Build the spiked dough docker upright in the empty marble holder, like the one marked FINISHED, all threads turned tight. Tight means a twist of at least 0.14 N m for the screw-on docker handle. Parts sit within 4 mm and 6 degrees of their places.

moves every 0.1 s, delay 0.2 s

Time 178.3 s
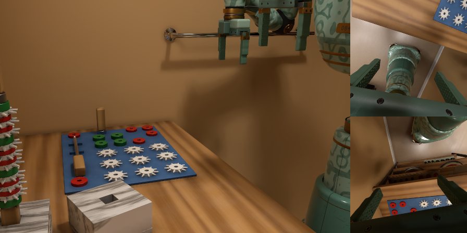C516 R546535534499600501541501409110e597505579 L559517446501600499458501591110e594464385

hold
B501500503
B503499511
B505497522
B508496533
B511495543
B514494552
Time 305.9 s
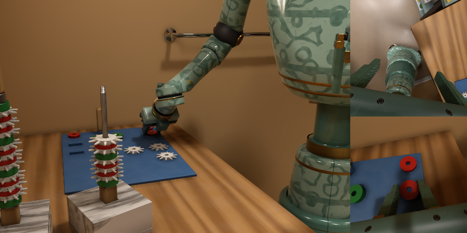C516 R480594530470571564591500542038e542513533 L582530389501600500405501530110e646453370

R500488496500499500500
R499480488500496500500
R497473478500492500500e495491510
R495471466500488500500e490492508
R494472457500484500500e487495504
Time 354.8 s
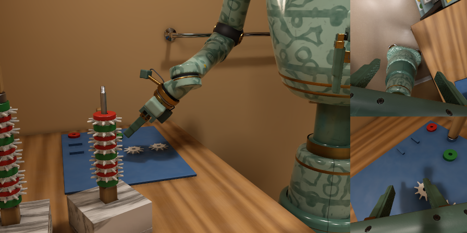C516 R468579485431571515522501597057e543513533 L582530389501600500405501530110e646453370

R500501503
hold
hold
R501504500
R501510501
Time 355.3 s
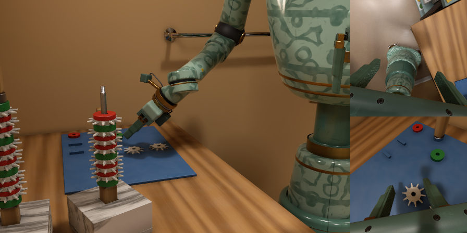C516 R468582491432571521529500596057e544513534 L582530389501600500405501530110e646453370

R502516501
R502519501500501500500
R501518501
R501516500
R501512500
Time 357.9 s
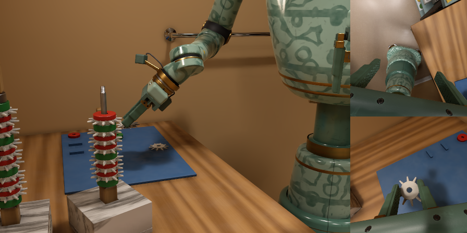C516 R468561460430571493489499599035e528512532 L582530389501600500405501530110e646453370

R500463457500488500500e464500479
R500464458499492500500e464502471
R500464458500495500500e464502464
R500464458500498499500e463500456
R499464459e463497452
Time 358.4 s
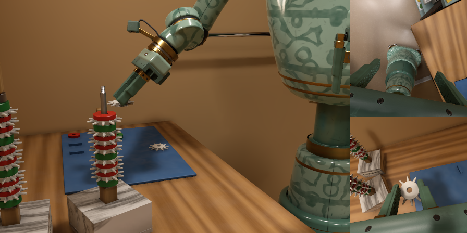C516 R467543438433570477468500595035e513512523 L582530389501600500405501530110e646453370

R499465459e465493449
R500472458e473493449
R501479457e483495450
R501487458e493499454
R501495461499499500500e501503460
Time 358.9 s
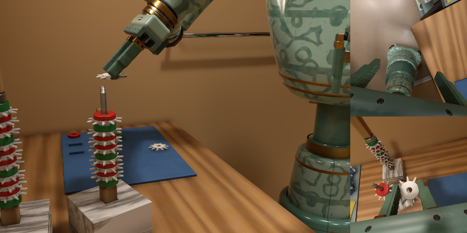C516 R467525416433571477467499594035e493510496 L582530389501600500405501530110e646453370

R501502470e506506472
R501506480
R501507490
R500505497
hold
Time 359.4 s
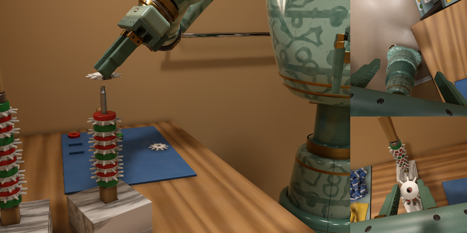C516 R467523397433571477467500594035e494511477 L582530389501600500405501530110e646453370

hold
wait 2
R500500500
R500502500
R500505500
R500508500
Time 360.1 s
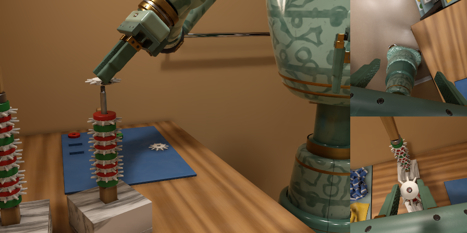C516 R467525397433571476466500594035e494512477 L582530389501600500405501530110e646453370

R500512500
R500520500
R500525501
R501521501
R501513500500500500522e504503503
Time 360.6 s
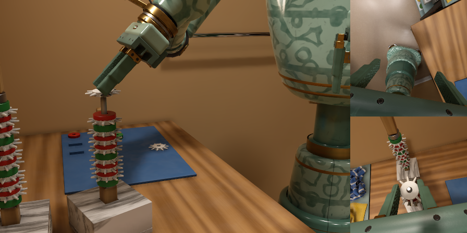C516 R466533396433571476466500594035e500516479 L582530389501600500405501530110e646453370

hold
R500501501
hold
hold
hold
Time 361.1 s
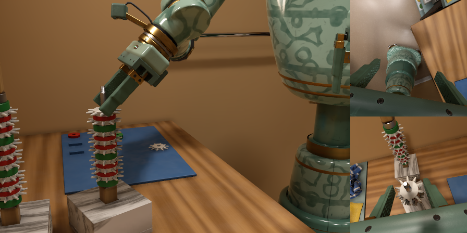C516 R466538397433571477467500594057e501517480 L582530389501600500405501530110e646453370

R506498502
R512496505
R518496511500501500500
R518497518500503500492
R508502528500507500500
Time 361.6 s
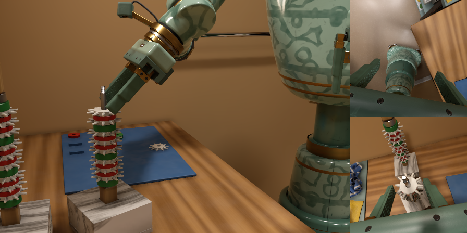C516 R471537399433571477467500594057e501517481 L582530389501600500405501530110e646453370

R494509537500510500500e498497526
R483514543500512500500e498495531
R478516546501514500500
R477517547501515500500
R477517547500515501500
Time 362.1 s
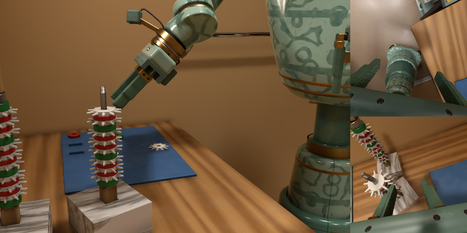C516 R468542419430571489485500599049e501516496 L582530389501600500405501530110e646453370

R476517547500514501500e507495530
R476517547501514500500e507494527
R477517547501515500500e509496523
R478518547501515500500e511498521
R478518548501514500500e511498519
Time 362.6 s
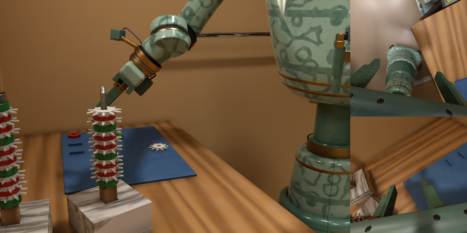C516 R455551444430571508512500599049e506514511 L582530389501600500405501530110e646453370

R478517547500514501500e511499516
R478517546500514501500e510499513
R478517547501514500500
R479517546501514500500
R479517546500514500500
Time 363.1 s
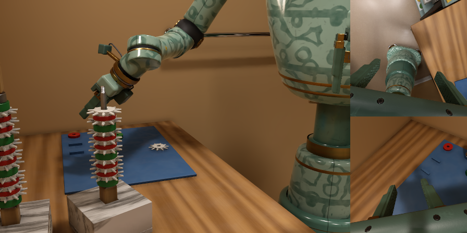C516 R444560468434571525535500594049e511513519 L582530389501600500405501530110e646453370

R479517546500514500500e503501502
R480517546500514500500
R479517546500514501500
R479517546501514500500e495501493
R480517545501514500500e490499491
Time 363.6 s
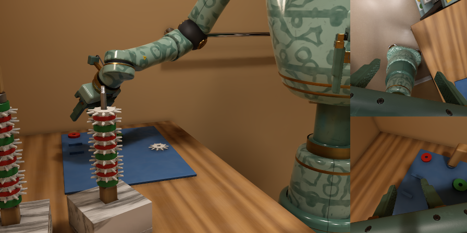C516 R431570496444570543561500579049e514514520 L582530389501600500405501530110e646453370

R479517544500514501500e489501487
R480517543500514500500e491506479
R482515539500512500500e489506474
R487511528500509500500e490504477
R492507517500506500500e491501484
